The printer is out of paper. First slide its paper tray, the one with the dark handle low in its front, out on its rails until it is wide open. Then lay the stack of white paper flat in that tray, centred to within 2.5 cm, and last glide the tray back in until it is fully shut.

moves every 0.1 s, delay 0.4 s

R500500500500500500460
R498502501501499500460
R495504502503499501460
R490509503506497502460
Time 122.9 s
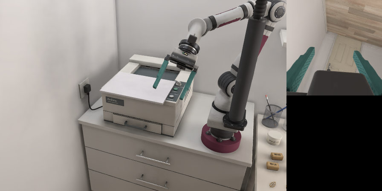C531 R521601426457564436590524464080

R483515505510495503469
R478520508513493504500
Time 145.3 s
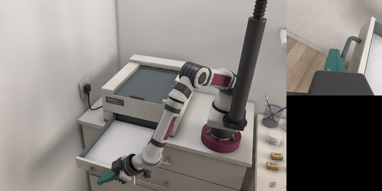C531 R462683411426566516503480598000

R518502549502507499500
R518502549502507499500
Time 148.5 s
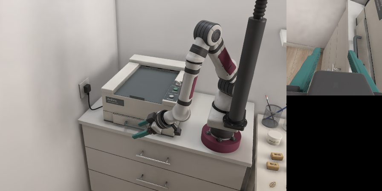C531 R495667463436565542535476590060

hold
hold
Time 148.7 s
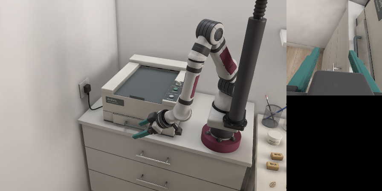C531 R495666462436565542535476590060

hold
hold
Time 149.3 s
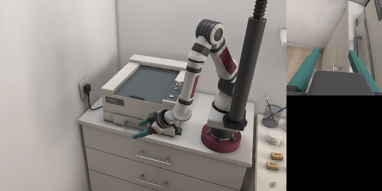C531 R495666463436565542535476590060

done
